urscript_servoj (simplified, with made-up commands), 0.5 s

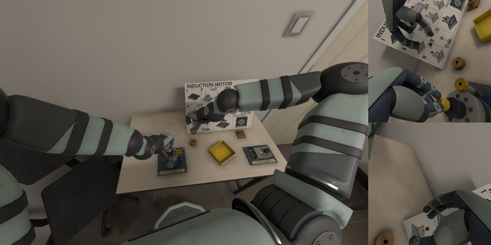R joints 134 44 49 129 47 14 -28, 463 -162 174, 0 0 -100, 96 29 0, 40, tips 12 13 104, 20 66 106, 5 65 105, -8 34 56. L joints 147 -7 36 130 8 20 -10, 395 -30 149, 3 -3 -100, -78 63 -4, 3, tips 12 -31 105, 20 -47 105, 5 -46 103, -8 -34 56. Torso joints 719. Base. Head -16 51. Camera 125 -22 647, 61 -18 -77, -28 -96 0
right: servoj([2.3373, 0.7649, 0.8506, 2.2448, 0.8251, 0.2482, -0.4951])
right: rq_move(129)
right: set_thumb([0.012, 0.013, 0.104])
right: set_index([0.020, 0.066, 0.106])
right: set_middle([0.005, 0.065, 0.105])
right: set_ring([-0.008, 0.034, 0.056])
left: servoj([2.5681, -0.1169, 0.6282, 2.2636, 0.1413, 0.3503, -0.1723])
left: rq_move(246)
left: set_thumb([0.012, -0.031, 0.105])
left: set_index([0.020, -0.047, 0.105])
left: set_middle([0.005, -0.046, 0.103])
left: set_ring([-0.008, -0.034, 0.056])
set_torso([0.719])
set_base([0.000, 0.000, 0.0000])
set_head([-0.2821, 0.8849])

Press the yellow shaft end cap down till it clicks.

right: servoj([2.3408, 0.7656, 0.8517, 2.2464, 0.8274, 0.2453, -0.4936])
right: rq_move(130)
right: set_thumb([0.012, 0.014, 0.104])
right: set_middle([0.005, 0.066, 0.105])
left: servoj([2.5865, -0.1152, 0.6384, 2.2698, 0.1464, 0.3403, -0.1608])
left: rq_move(255)
left: set_thumb([0.013, -0.036, 0.103])
left: set_index([0.019, -0.044, 0.104])
left: set_middle([0.005, -0.046, 0.105])
left: set_ring([-0.008, -0.033, 0.055])
set_base([0.000, 0.000, -0.0001])
